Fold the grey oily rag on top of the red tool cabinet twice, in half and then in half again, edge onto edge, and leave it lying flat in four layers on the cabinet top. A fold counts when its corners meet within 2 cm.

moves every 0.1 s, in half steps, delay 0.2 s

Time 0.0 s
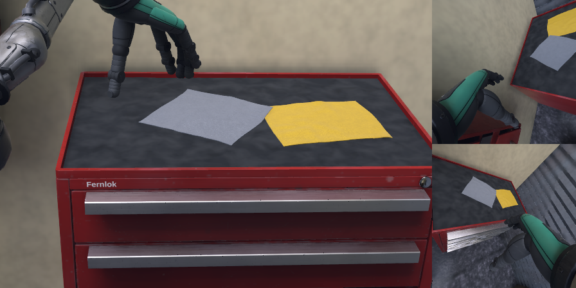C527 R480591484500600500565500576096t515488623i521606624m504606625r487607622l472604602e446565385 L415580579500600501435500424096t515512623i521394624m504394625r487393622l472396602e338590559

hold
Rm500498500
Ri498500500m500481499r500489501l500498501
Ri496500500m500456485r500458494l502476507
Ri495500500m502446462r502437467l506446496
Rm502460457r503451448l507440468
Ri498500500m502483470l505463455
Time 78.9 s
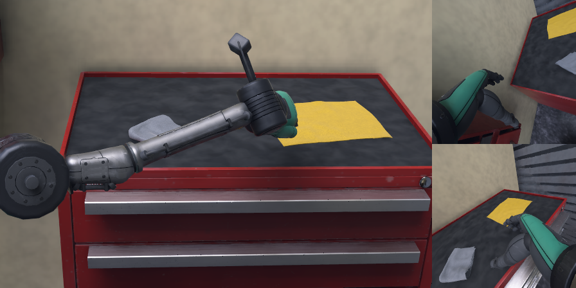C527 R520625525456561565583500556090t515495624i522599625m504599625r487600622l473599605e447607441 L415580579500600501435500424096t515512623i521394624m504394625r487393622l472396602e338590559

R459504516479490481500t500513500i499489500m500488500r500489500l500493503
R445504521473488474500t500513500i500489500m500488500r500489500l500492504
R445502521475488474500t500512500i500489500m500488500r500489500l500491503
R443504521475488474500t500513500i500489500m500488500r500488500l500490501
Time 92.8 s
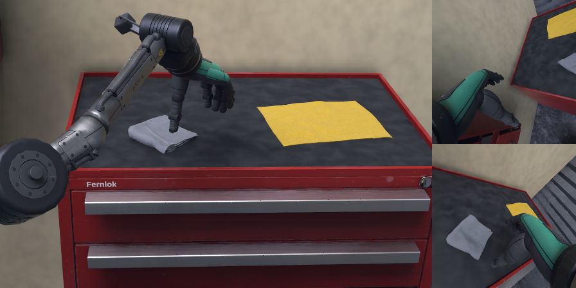C527 R498628536491598517561492579089t515495625i521599625m504599625r487599622l473596606e445610441 L416580579500600501435500424096t515512623i521394624m504394625r487393622l472396602e338590559

R558496469534520540500
R558496469534520540500
R560496470534520540500
R556496471532518536500
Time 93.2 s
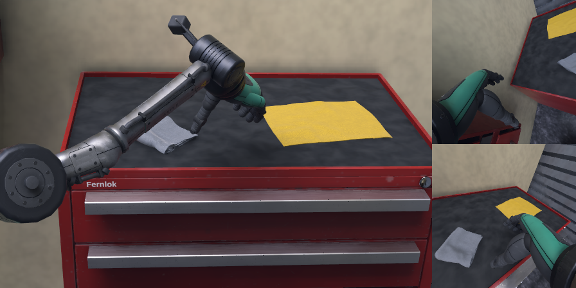C527 R509626530468585541573494568090t514494625i521599625m504599625r487600622l473597606e446610440 L415580579500600501435500424096t515512623i521394624m504394625r487393622l472396602e338590559

R548498475528516534500
R533500482521512523500
R517500491
R504498498502502502500
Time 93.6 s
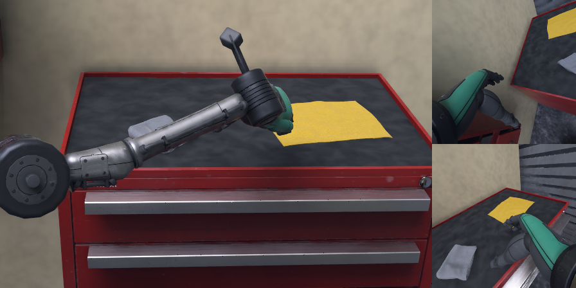C527 R519625525456564562581500558090t514494625i521599625m504599625r487600622l473597606e447607441 L416580579500600501435500424096t515512623i521394624m504394625r487393622l472396602e338590559

hold
hold
R477502515491496491500t501502500i500497500m500497500r500498500l500489503
R452504529481492481500t501507500i500492500m500491500r500492500l500486503
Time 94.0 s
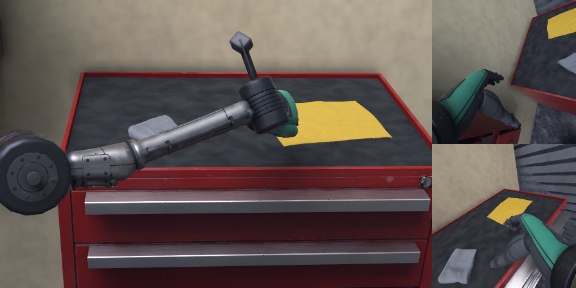C527 R520624525455562565582500557090t514494625i521599625m504599625r487600622l473597606e447606442 L415580579500600501435500424096t515512623i521394624m504394625r487393622l472396602e338590559

R427506546472488472500t500511500i500488500m500488500r500488500
R417506553466486468500t500510500i500489500m500488500r500489500l500496501
R410506559462482466500t500510500i500489500m500489500r500489500
R408508559462482464500t500509500i500496500m500495500r500495500
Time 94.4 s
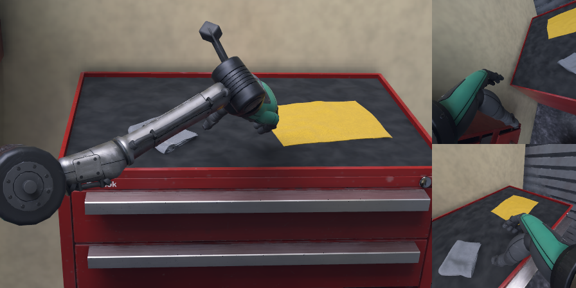C527 R510626531461576552579498561071t515503625i521589625m504589625r487590622l473583609e445610441 L416580579499600501435500424096t515512623i521394624m504394625r487393622l472396602e338590559

R408508559462482464500t500502500i500496500m500497500r500496500
R406510558462482464500t500502500r500498500
R408508559462482464500
R410514557464484466500t500506500i500497500m500498500
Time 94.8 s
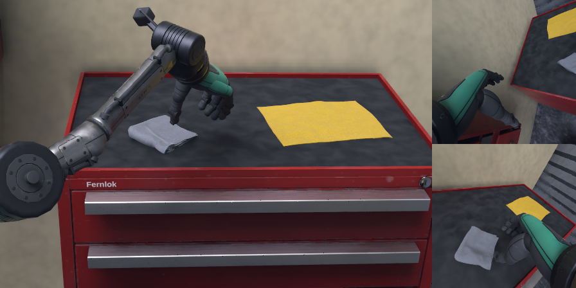C527 R493629542478594525570498571055t515511625i521581626m504581625r487582622l473583609e443612444 L416580579499600501435500424096t515512623i521394624m504394625r487393622l472396602e338590559

R429528544472488474500t500499500i501500500m500500501
R450546529481492483500t500504500i500498500m500499500
R473550512t500499500i500501500m500501500
R488540503498498498500m500500499
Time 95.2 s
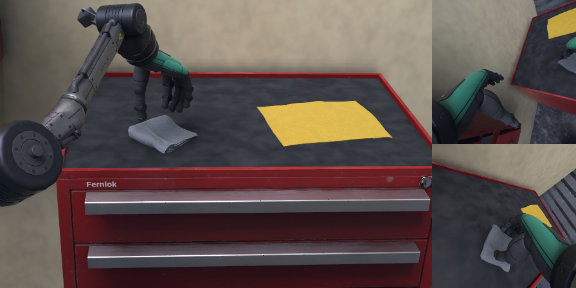C527 R479632551496600503563500578051t515514625i521579626m504580625r487581622l473583609e441610453 L415580580500600501435500424096t515512623i521394624m504394625r487393622l472396602e338590559

R498524498
hold
R500500500
hold
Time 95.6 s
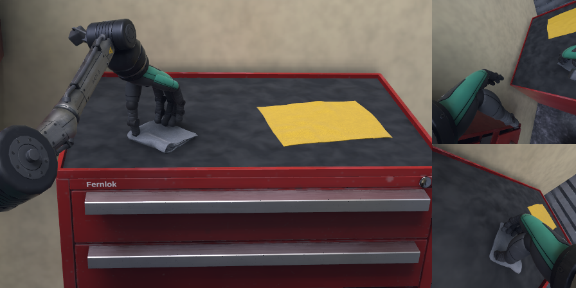C527 R475641552499600499562501579051t515513625i521580626m504580625r487581622l473583609e438612454 L416580579500600501435500424096t515512623i521394624m504394625r487393622l472396602e338590559

hold
Rt500500499
hold
R500502500
R500506500
R500508500
R500508500
R500510500t500500501i500501500m500500501
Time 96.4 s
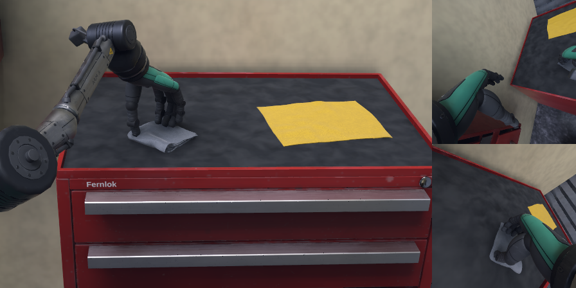C527 R475641552499600499562501579051t515513624i521580626m504580625r487581622l473583609e438613454 L415580579500600501435500424096t515512623i521394624m504394625r487393622l472396602e338590559

hold
Rm500501501
hold
Rt500499500i500502500
Rm500502501
R500510498
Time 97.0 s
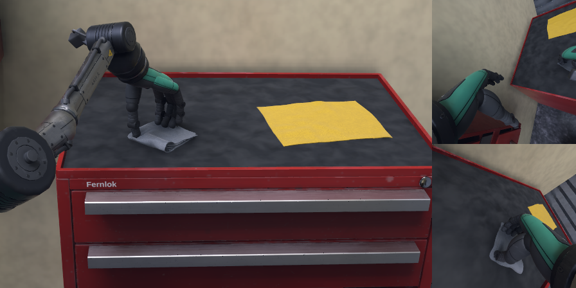C527 R475642552500600500562500579051t515514625i521580625m504580625r487581622l473583609e438613454 L415580579500600501435500424096t515512623i521394624m504394625r487393622l472396602e338590559

Ri501502500
hold
R500492500
R500476500
R508454496502500502500t501493500i500507500m499508501r500505500l500505500
R519436487508502506500t500489500i500510500m500511500r500511500l500509499
R542434470517508515500t500485500i499514500m500514499r500515500l500511497
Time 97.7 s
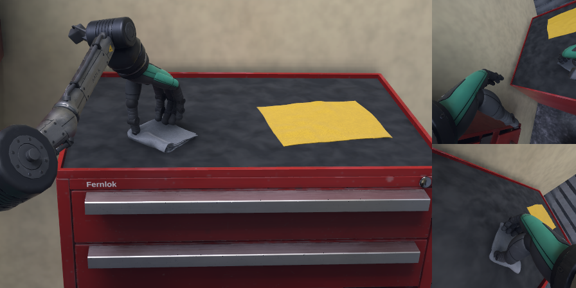C527 R475639552499600499562501579054t515513625i522582625m504582626r487581622l472583609e439612454 L416580580500600501435500424096t515512623i521394624m504394625r487393622l472396602e338590559

R571454452528512528500t500484499i499515500m500515499r500516500l500512495
R594476440536516536500t500487499i500509500m500512499l500511495
R602486434540518540500i500506499r500508499
R600488434542518541500m500503500
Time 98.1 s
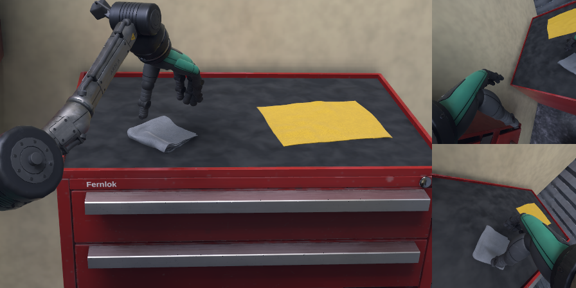C527 R485628546487598514566498575091t515494624i521601626m504599626r487600622l473596606e442610450 L415580580500600501435500424096t515512623i521394624m504394625r487393622l472396602e338590559

R598488436542518539500r500502500
R594490438540518536500
R590490441536518536500
R577492449532516532500
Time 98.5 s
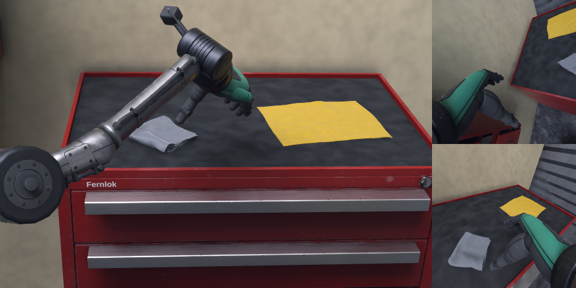C527 R502625535467585540574497567096t515490624i521604625m504604625r487605621l472602603e444611442 L416580579500600501435500424096t515512623i521394624m504394625r487393622l472396602e338590559

R561492460525512524500
R538496474515508515500
R517496489508504506500
hold
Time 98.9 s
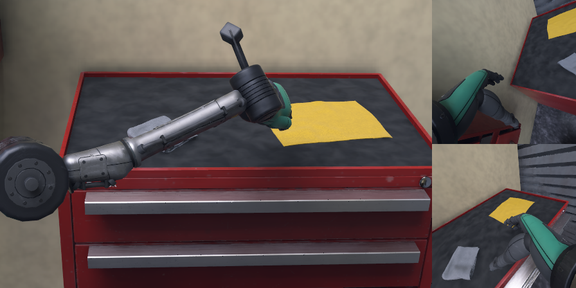C527 R518622525455564563582500558096t515490624i521604625m504604625r487605622l472602603e447608441 L416580579500600501435500424096t515512623i521394624m504394625r487393622l472396602e338590559

hold
hold
hold
hold
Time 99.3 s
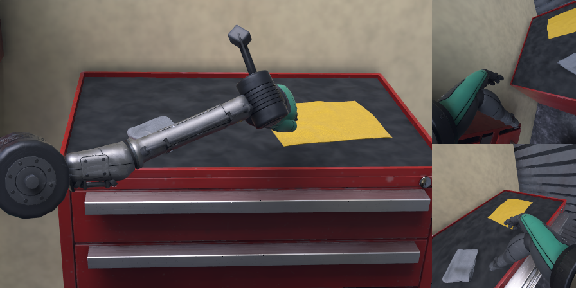C527 R519622524455562565582500557096t515490624i521604625m504604625r487605622l472602603e447607441 L415580579500600501435500424096t515512623i521394624m504394625r487393622l472396602e338590559

hold
R498500500
hold
hold
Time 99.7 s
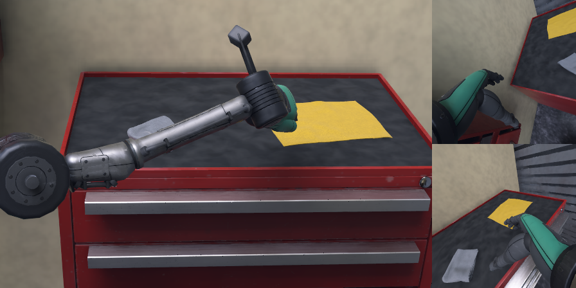C527 R519622524455562565582500557096t515490624i521604625m504604625r487605622l472602603e447607441 L416580579500600501435500424096t515512623i521394624m504394625r487393622l472396602e338590559

R500500500
hold
hold
hold
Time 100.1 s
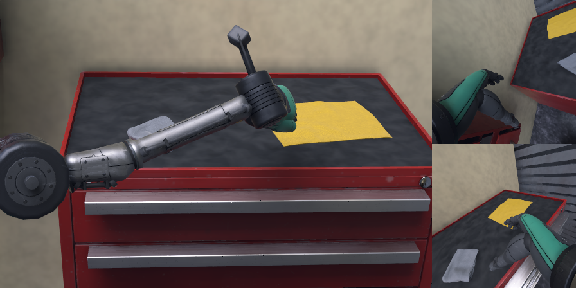C527 R519622524455562565582500557096t515490624i521604625m504604625r487605622l472602603e447607441 L415580579500600501435500424096t515512623i521394624m504394625r487393622l472396602e338590559

done
